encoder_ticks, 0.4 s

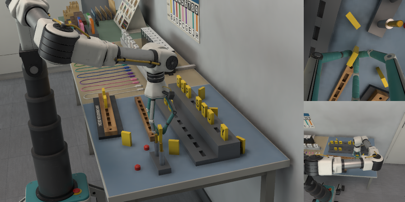R joints 51 79 -71 98 -101 71 27, 415 -437 58, 0 0 -100, -99 13 0, 8, tips 0 -12 199, 7 7 197, -5 8 197. Torso joints 443. Base. Camera 103 -1774 813, 19 89 -42, 97 -24 -6
2624,2945,1239,3160,901,2856,2353,8,0,-12,199,7,7,197,-5,8,197,443,0,0,2048

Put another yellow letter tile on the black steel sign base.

2642,2948,1234,3347,848,2900,2531,0,0,1,195,1,0,194,1,-2,194,443,0,0,2048
